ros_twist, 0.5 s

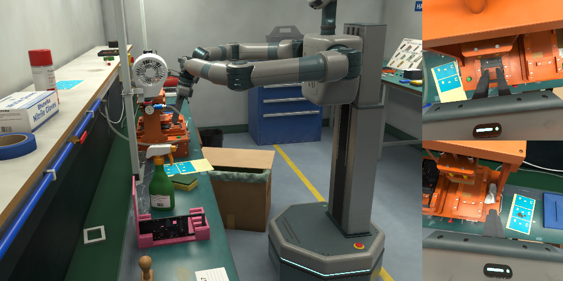R 723 -286 176, 50 0 -87, 0 -100 0, 0. L 753 -33 147, 32 -2 -95, 0 -100 2, 20. Base. Camera 783 1659 632, -11 -94 -33, -99 13 -3

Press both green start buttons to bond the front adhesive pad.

right_twist: {linear: {x: -0.001, y: 0.000, z: 0.001}, angular: {x: 0.00, y: 0.00, z: 0.00}}
right_gripper: {position: 0.000}
left_twist: {linear: {x: -0.001, y: 0.001, z: 0.025}, angular: {x: 0.00, y: 0.00, z: 0.00}}
left_gripper: {position: 0.020}
cmd_vel: {linear: {x: 0.000, y: 0.000}, angular: {z: 0.000}}
